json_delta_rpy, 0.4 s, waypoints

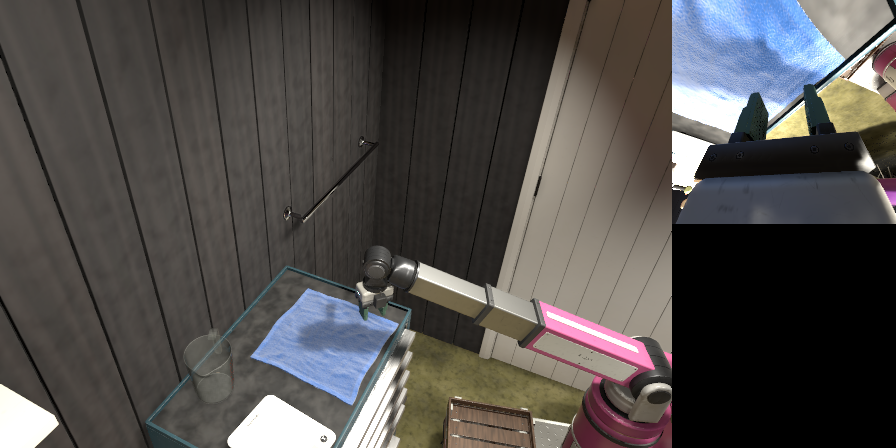R 738 65 96, 2 0 -100, -84 -54 -2, 46. Camera 637 1124 1172, 16 -79 -59, -98 -20 1

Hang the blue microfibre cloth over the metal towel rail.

{"arm": {"position": {"x": -17.0, "y": -22.4, "z": -0.6}, "rotation": {"roll": 0.0, "pitch": 0.8, "yaw": -3.8}, "grip": 0.46}}
